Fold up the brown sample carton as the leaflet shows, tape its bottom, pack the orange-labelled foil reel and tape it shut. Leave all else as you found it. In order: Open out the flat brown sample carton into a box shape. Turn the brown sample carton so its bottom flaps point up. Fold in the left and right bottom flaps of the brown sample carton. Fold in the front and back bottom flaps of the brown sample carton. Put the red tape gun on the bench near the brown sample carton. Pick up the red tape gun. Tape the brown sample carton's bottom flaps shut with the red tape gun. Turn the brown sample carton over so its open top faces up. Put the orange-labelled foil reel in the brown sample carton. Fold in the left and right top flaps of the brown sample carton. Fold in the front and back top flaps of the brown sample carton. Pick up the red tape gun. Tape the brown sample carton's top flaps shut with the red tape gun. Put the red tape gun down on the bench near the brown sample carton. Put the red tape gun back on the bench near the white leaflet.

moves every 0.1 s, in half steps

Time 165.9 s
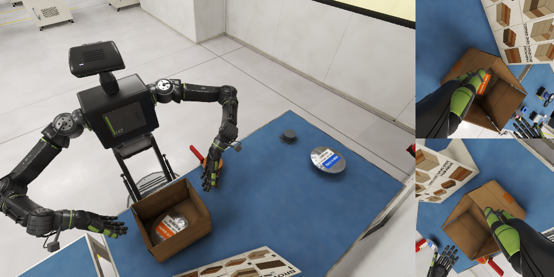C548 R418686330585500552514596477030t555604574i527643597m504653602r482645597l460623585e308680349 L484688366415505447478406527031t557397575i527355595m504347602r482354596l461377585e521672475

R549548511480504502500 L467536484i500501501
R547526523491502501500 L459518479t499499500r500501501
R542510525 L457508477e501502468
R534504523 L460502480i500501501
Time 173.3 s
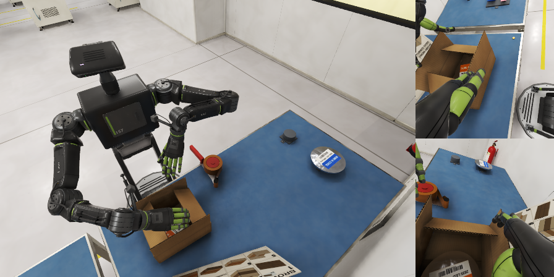C548 R455709334496598521598500521096t515463607i521630607m504631609r487631604l469625583e365682340 L455699403495594535526467591029t555396575i527357597m504347602r482355597l461377585e520665455

R528552516462460487500 L483522511487542472500
R519566513472472490500 L483528505488530479500
R506574506485486495500e500528511 L484532497493516489500
R499580502e498530512 L486536493497506497500
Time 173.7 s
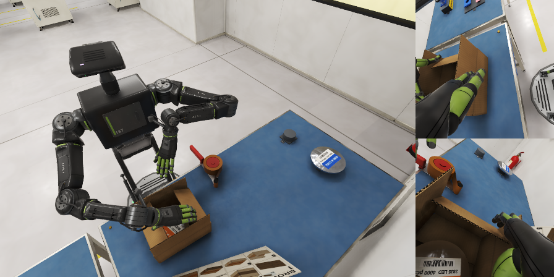C548 R460723336500600500591500542096t515463607i521630607m504631609r487631604l469625583e367687342 L453705404517595526542469586029t555396575i527357597m504347602r482355597l461377585e519667449

R498578499 L487536493500502500500
R497574501t499500500 L487534493
R497564503t500501500m500499500 L489530494
R495550502 L492522497
